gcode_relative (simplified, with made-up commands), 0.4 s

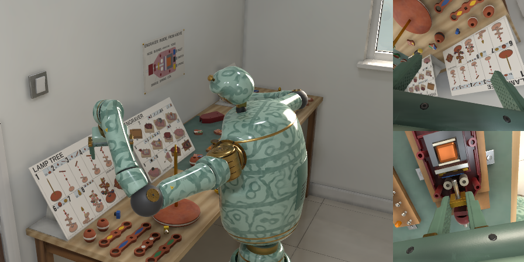R 246 -642 80, 0 0 -100, -99 12 0, 24. L 456 319 375, 24 -43 -87, 87 49 -1, 110. Base. Camera -324 1668 1079, 31 -87 -38, -94 -34 1

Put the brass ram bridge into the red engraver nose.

T1 G91 G1 X-0.9 Y-0.1 Z-9.1 A0.0 B0.0 C0.0 S21.2
